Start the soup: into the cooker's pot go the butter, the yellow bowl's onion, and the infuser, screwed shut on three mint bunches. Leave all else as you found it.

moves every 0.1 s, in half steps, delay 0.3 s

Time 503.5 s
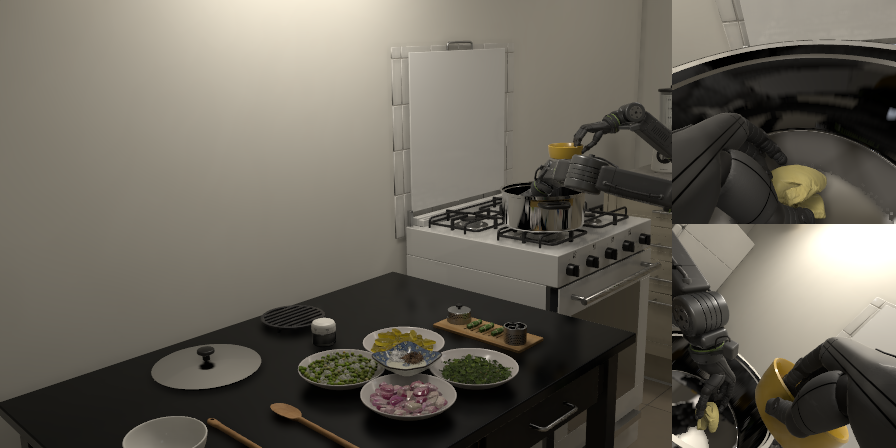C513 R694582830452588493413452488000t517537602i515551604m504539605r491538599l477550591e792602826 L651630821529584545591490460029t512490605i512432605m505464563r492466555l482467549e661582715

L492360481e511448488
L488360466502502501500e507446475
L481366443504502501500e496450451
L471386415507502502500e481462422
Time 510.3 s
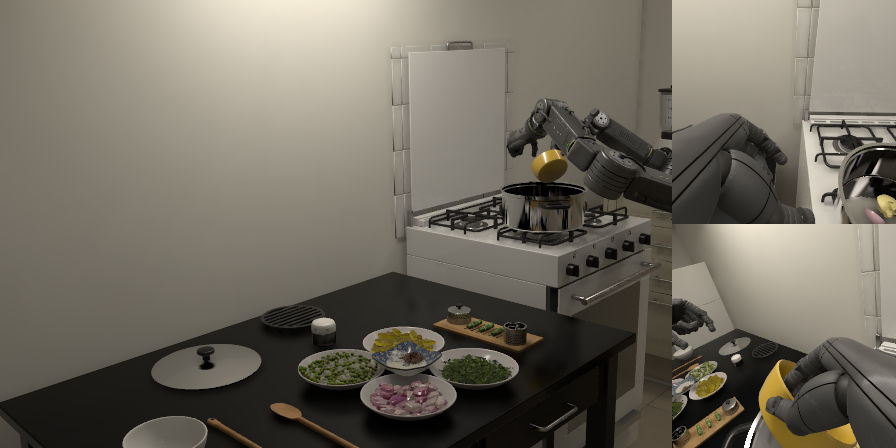C513 R670581804473558423404491527000t517539602i515552604m504539604r490539600l477549591e766600818 L631573763529577558589501455029t512490605i512432605m505464563r492466555l482467549e656572660

R529532585587490535500e547516519
R529534585582490532500e549524517
R525530572571492527500e541526513
R520522555552494520500
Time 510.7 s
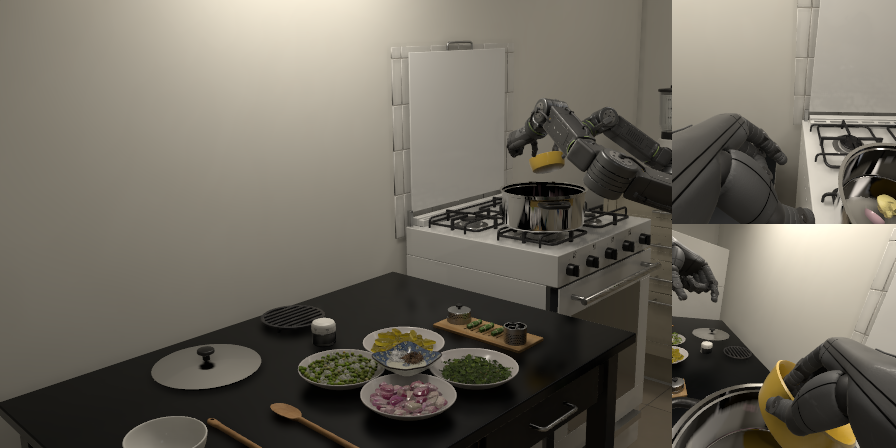C513 R673584813462582458408462510000t517539602i515552604m504539604r490539600l477549591e771600821 L631573763529577558589501455029t512490605i512432605m505464563r492466555l482467549e656572660

R511512532532496511500
hold
hold
hold
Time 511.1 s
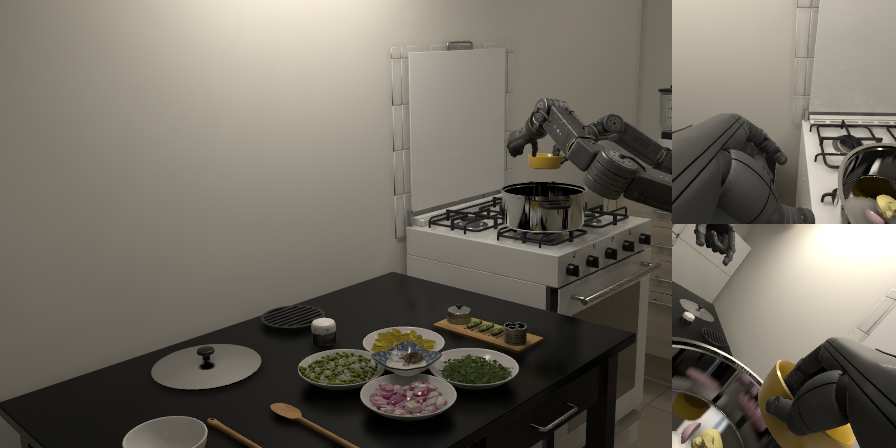C513 R677589826450586488415449488000t517539602i515552604m504539604r490539600l477549591e779604823 L631573763529577558589501455029t512490605i512432605m505464563r492466555l482467549e656572660

hold
R504498499
B498505502
B493515505
